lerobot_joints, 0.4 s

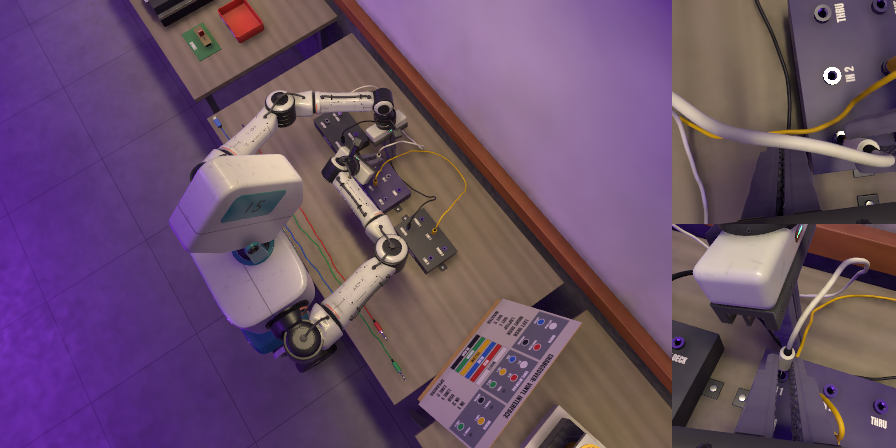R joints 81 -10 -98 80 38 -77 88, 534 165 94, 67 14 -73, 20 -98 -1, 13. L joints 78 27 -83 57 93 -78 -61, 599 169 41, 1 -25 -97, -100 -2 0, 3. Torso joints 404. Base. Camera 139 -371 1459, 11 29 -95, 84 -53 -6
{"right_j1.pos": 80.7, "right_j2.pos": -9.7, "right_j3.pos": -97.9, "right_j4.pos": 80.2, "right_j5.pos": 38.4, "right_j6.pos": -76.8, "right_j7.pos": 88.2, "right_grip.pos": 10, "left_j1.pos": 77.9, "left_j2.pos": 27.3, "left_j3.pos": -83.4, "left_j4.pos": 57.3, "left_j5.pos": 93.2, "left_j6.pos": -77.6, "left_j7.pos": -60.7, "left_grip.pos": 2, "t1.pos": 403.6, "forward.pos": 0.0, "left.pos": 0.0, "turn_left.pos": 0.0}

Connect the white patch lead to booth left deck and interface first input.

{"right_j1.pos": 80.0, "right_j2.pos": -9.8, "right_j3.pos": -98.4, "right_j4.pos": 79.8, "right_j5.pos": 37.8, "right_j6.pos": -76.4, "right_j7.pos": 88.4, "right_grip.pos": 0, "left_j1.pos": 77.9, "left_j2.pos": 27.3, "left_j3.pos": -83.4, "left_j4.pos": 57.3, "left_j5.pos": 93.3, "left_j6.pos": -77.6, "left_j7.pos": -60.7, "left_grip.pos": 5, "t1.pos": 403.6, "forward.pos": 0.0, "left.pos": 0.0, "turn_left.pos": 0.0}
